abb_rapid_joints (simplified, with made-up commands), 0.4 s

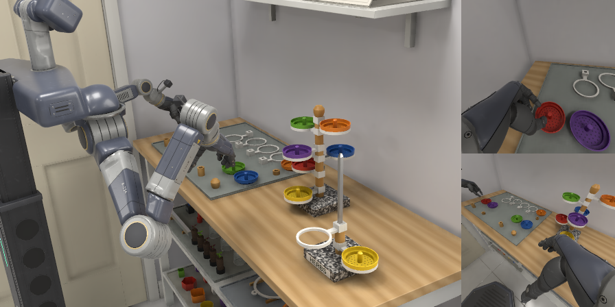R joints 94 54 -48 121 96 -104 22, 322 -290 1072, -13 47 -87, 99 12 -9, 96, tips 15 -12 123, 21 106 124, 4 106 125, -13 107 122, -28 104 102. L joints 54 64 -63 59 62 -53 30, 671 397 940, 21 -42 -88, -89 -45 0, 12, tips 15 -28 124, 15 -66 125, 6 -43 74, -10 -40 67, -21 -39 59. Torso joints 586. Base. Camera -383 -1421 1631, 53 76 -37, 80 -59 -7
T_ROB_R: MoveAbsJ [94.0,54.5,-47.9,120.7,95.7,-103.8,21.8], v10, fine, tool0;
T_ROB_R: g_MoveTo 96.0;
T_ROB_R: Set_thumb [15.0,-12.1,123.1];
T_ROB_R: Set_index [21.1,105.7,124.2];
T_ROB_R: Set_middle [4.0,106.3,125.3];
T_ROB_R: Set_ring [-12.5,106.7,121.6];
T_ROB_R: Set_little [-28.2,104.4,102.2];
T_ROB_L: MoveAbsJ [54.4,64.4,-63.1,58.6,62.3,-52.5,29.9], v10, fine, tool0;
T_ROB_L: g_MoveTo 11.6;
T_ROB_L: Set_thumb [15.1,-27.7,124.2];
T_ROB_L: Set_index [15.0,-65.6,125.5];
T_ROB_L: Set_middle [6.4,-43.0,74.3];
T_ROB_L: Set_ring [-10.0,-39.9,66.5];
T_ROB_L: Set_little [-21.0,-38.9,59.3];
Set_torso [586.1];
Set_base [0.0,0.0,0.0];

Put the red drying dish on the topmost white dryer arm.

T_ROB_R: MoveAbsJ [94.0,54.5,-48.0,120.6,95.7,-103.8,21.8], v10, fine, tool0;
T_ROB_R: Set_thumb [14.9,-12.0,123.1];
T_ROB_L: MoveAbsJ [53.6,63.7,-63.3,57.9,61.5,-51.4,30.2], v20, fine, tool0;
T_ROB_L: Set_thumb [15.2,-27.3,124.1];
T_ROB_L: Set_index [14.7,-66.0,125.4];
T_ROB_L: Set_middle [6.0,-43.6,74.5];
T_ROB_L: Set_ring [-10.1,-40.0,66.8];
T_ROB_L: Set_little [-21.2,-38.9,58.6];
